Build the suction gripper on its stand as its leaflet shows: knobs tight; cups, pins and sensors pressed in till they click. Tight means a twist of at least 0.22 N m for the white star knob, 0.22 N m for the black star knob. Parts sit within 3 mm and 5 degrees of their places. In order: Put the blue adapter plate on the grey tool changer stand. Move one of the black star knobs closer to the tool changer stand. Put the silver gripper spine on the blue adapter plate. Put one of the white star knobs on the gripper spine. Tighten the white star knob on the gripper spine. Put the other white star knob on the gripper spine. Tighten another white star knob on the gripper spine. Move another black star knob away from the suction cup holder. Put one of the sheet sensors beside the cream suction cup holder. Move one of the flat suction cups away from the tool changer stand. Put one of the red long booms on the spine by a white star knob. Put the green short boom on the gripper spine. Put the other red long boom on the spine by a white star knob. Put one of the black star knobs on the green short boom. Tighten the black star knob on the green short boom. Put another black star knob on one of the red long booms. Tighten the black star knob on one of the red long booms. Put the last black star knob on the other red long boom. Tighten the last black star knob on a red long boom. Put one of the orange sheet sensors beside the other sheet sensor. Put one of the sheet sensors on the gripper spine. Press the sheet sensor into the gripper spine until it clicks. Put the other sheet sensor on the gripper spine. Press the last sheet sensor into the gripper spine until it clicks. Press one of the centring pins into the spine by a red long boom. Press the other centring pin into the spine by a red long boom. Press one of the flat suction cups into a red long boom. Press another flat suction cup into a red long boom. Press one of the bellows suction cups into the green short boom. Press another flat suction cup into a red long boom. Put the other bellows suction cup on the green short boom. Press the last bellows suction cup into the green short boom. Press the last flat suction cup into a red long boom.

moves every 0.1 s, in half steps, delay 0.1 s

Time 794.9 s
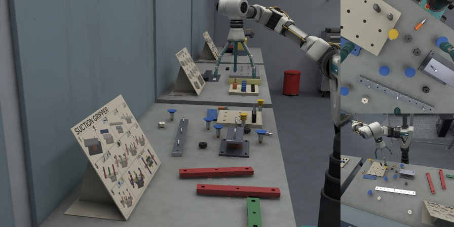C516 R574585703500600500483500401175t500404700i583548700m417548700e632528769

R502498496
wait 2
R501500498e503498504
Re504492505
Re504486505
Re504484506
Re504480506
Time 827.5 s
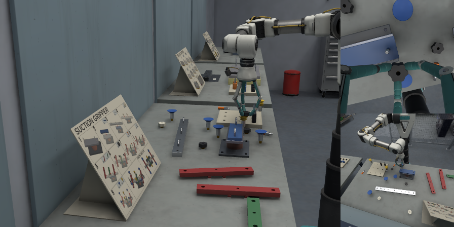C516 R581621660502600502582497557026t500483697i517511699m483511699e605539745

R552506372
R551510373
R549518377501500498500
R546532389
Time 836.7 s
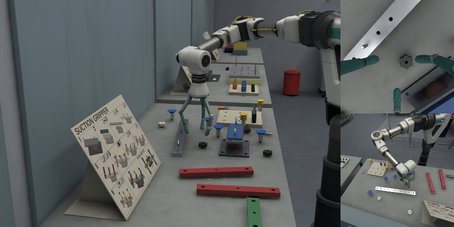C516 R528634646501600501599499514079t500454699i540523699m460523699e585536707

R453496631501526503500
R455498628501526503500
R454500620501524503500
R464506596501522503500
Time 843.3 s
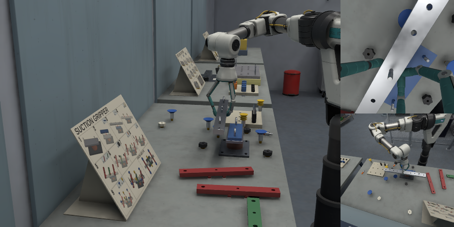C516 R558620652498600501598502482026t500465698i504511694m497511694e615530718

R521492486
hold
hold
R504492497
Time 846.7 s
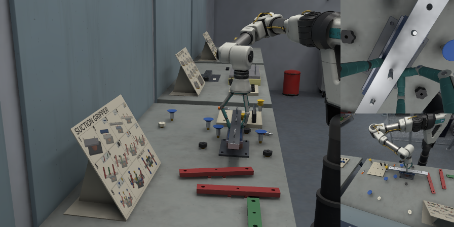C516 R570631643499600500598501481026t500465698i504511694m497511694e611532717

hold
hold
R502498496t500527493i483485490m517485490
R502496496t500501500i500500501m500500501
R502494496t500499500i501500500m499500500
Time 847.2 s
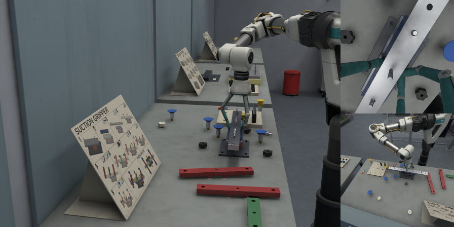C516 R570631643499600500598501481027t500465698i504511694m497511694e611532717

Rt500498500i501500500m499500500
R503494499i501500499m499500499
R503494499t500498500i501500500m498500500
Rt500491501i517505503m483505503
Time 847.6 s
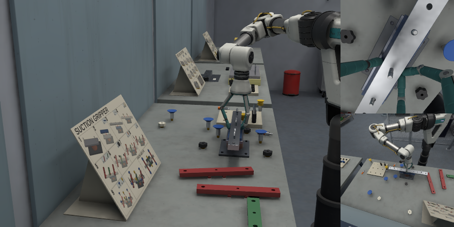C516 R570631643499600500598501481032t500462698i506513694m494513694e611532717

Rt500486501i532511504m467512504
Rt500490501i529509504m471509504
Rt500497501i515505502m485504502
Rt500502501i503500501
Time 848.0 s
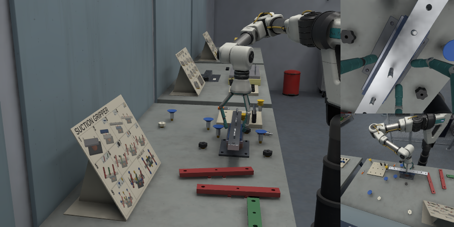C516 R570630643499600500598501481075t500449699i534522698m466522698e611532717

Rt500504500i500499500
Rt500504500
Rt500504500m499500500
R501482498500498500500t500504500
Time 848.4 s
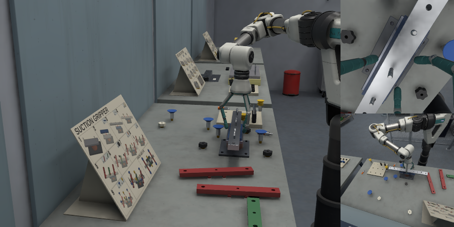C516 R570630643499600500598501481076t500453699i537522699m463522699e611532717

R501454498500494500500
R483434498500480500500
R451432495500458500500
R411452493500442500500
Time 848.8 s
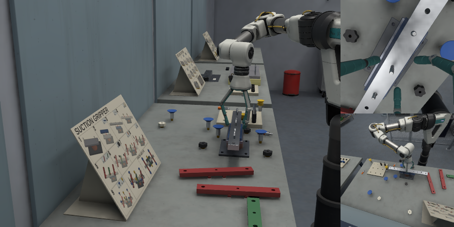C516 R569625643498600500599501484074t500456699i537522699m463522699e613531718

R382482494501434498500
R367506493501436498500
R360518494502438501500
R360522494501440503500e409508463
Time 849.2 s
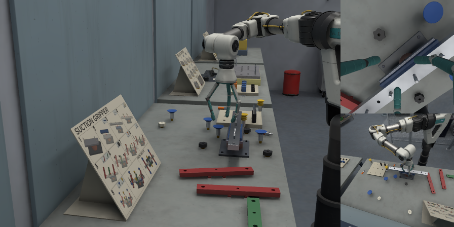C516 R552620643500600500598500519074t500457699i537522699m463522699e602532714

R360524494501440503500e411504459
R361524495501440503500
R360524494501438503500
R361524495501438503500
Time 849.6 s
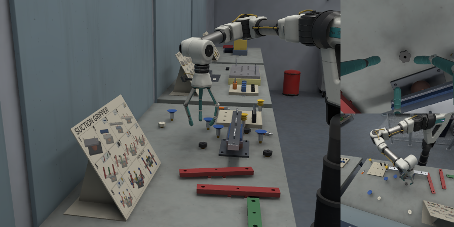C516 R528625642500600500586500551074t500457699i537522699m463522699e585534707

R361524495501440503500
R361524495499440502500
R360522494499440502500
R360524494501440503500e417516417
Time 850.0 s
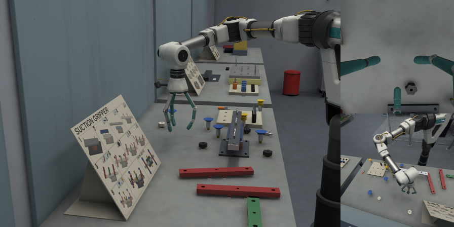C516 R504629641500600500563500578074t500457699i537522699m463522699e571536697

R362524493501440503500
R364524494500440504500
R369526494500440504500
R386528496500444504500
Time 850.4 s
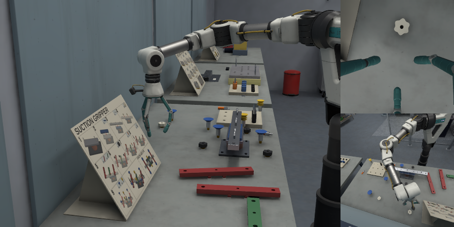C516 R480634640501600499533500595074t500457699i537522699m463522699e557540682

R412532496501454503500
R447526498501468503500
R476514499501482503500
R494504499
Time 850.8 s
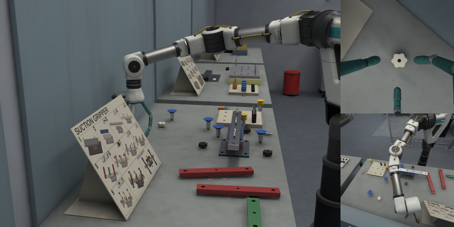C516 R464639639501600499505501600074t500457699i537522699m463522699e547545666

hold
hold
hold
hold
hold
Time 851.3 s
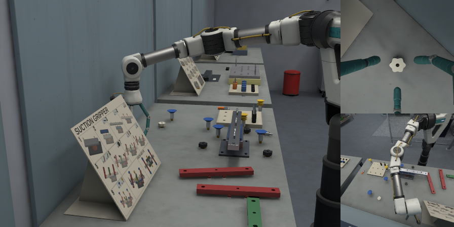C516 R462640639500600499502501600074t500457699i537522699m463522699e547545664

hold
R504494500
hold
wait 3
R504518497t500506500i496497500m504497500
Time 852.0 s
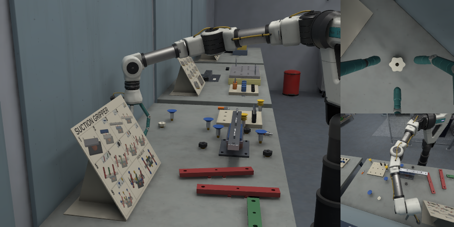C516 R462640640500600499502501600074t500457699i537522699m463522699e547545665

R502540496t500510500m509495500
R504554497t500505500m504498500
R501550498502500501500t500505500i496498500m504498500
R503534499t500502500i496498500m502498500
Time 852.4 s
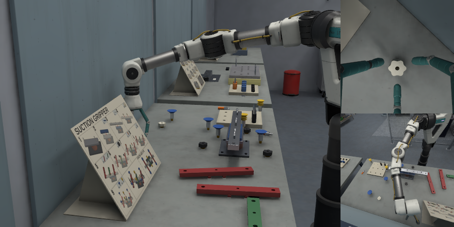C516 R462646640500600499502501600061t500464699i533519699m469518699e546548663

Rt500501500i500500501m500499500
Rt500511497i487493497m513492497
Rt500501500i498499500m501500500
Rt500508499i489494498m510495498
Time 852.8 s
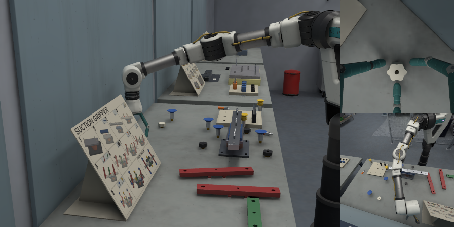C516 R462650640500600500502500600044t500472698i525515698m475514698e546550661

Rt500494502i505503502m494504502
Rt500504501i497498501m503498501
Rt500508501i494497501m506496501
Rt500512500i490494500m510494500
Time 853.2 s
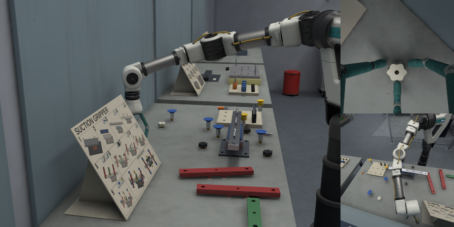C516 R462650640499600500502500600044t500472700i524514699m476514699e546550661

Rt500505498i493496498m506496498
Rt500520493i475486490m524486490
Rt500537483i456474475m544474475
Rt500546478i445468465m555469465
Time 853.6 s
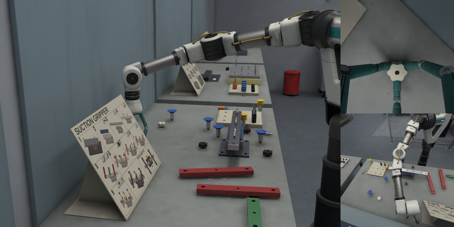C516 R462650640499600500502500600027t500480698i517510699m482510698e546550661

Rm555468465
R504484497t500542480i447467465
R504464497i447466464m555467464
R504448497
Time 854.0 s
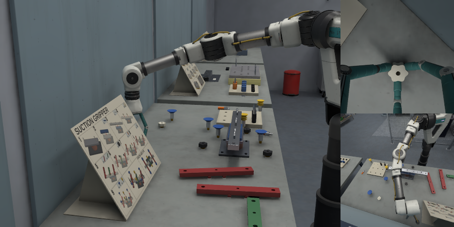C516 R462649640499600500502500600026t500483697i516511698m483511698e546550661

R505446498
R505456498
hold
R503486499
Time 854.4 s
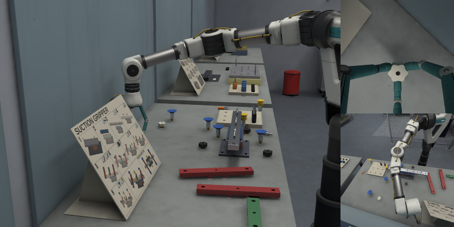C516 R462641640499600500502500600026t500482697i516511698m483511698e547546664

hold
hold
hold
R530490495500482500500
R559482490500462500500
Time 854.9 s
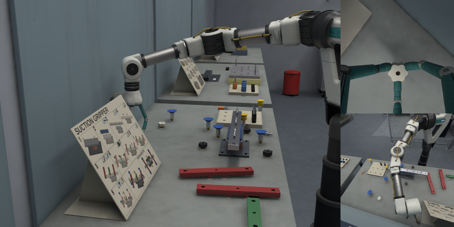C516 R462641640499600500502500600026t500482697i516511698m483511698e547546664

R594472487500440500500
R617466486497424501500
R631464481498416499500
R635462481498410499500
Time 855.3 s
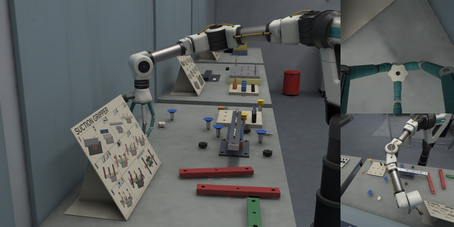C516 R474637638499600500473500596026t500482697i516511698m483511698e553542677

R637460478498410499500
R636462479498408499500t500541481i446467464e565478571
R636462479500408500500e562474563
R636462479500408500500
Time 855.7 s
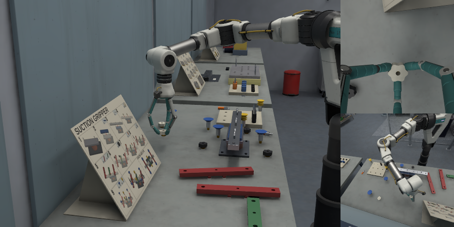C516 R496632635498600499429500571026t500482697i516511698m483511698e565538691

R637462478500410500500
R637462478501410498500
R636462479500410500500
R633462480500408500500
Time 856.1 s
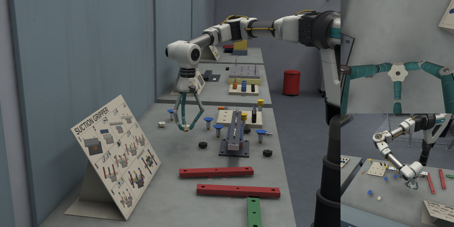C516 R518626632497600498403498526026t500482697i516511698m483511698e575535701

R633464480500410500500
R632464479502410501500
R627470479502412501500
R617476481502416501500
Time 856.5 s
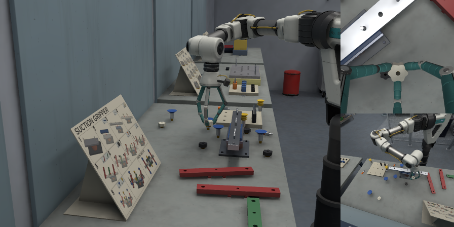C516 R540620629497600497404497473026t500482697i516511698m483511698e585533707

R594488487500430500500
R565498491500446500500
R537504494501466498500
Rt500540482i446467463m555468463
